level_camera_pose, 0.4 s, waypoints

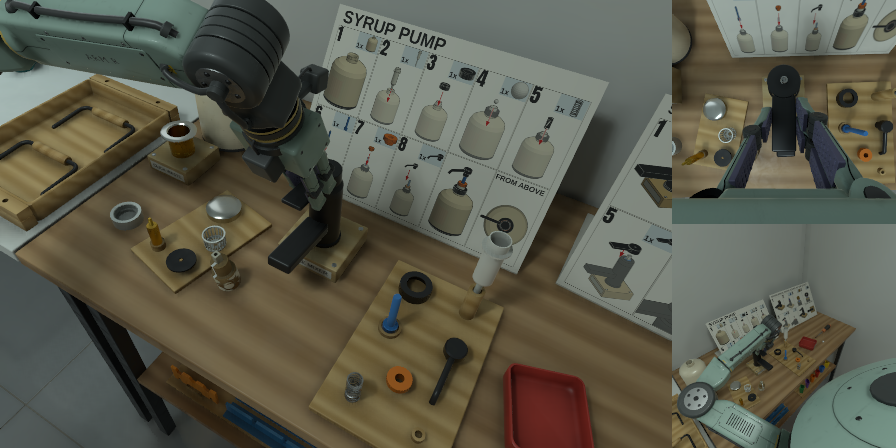R -14 415 456, 23 90 36, 85 0 -53, 29. Camera 589, 4 73 68, 100 -5 0
R496604364523590536585500447029

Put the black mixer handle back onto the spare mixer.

R496604364523590536585500447044
